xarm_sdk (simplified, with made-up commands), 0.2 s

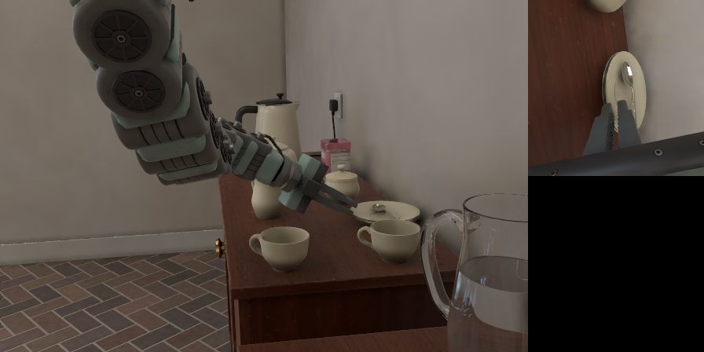R 668 -363 846, 15 -84 -52, 8 -51 86, 8. Camera -379 -76 1180, 97 -10 -24, -11 -99 -4
arm.set_servo_cartesian([667.9, -363.2, 845.6, 121.1, -0.4, 10.0])
arm.set_gripper_position(62)

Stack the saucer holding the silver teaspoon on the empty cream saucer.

arm.set_servo_cartesian([664.4, -349.2, 861.8, 125.3, 0.1, 10.0])
arm.set_gripper_position(233)
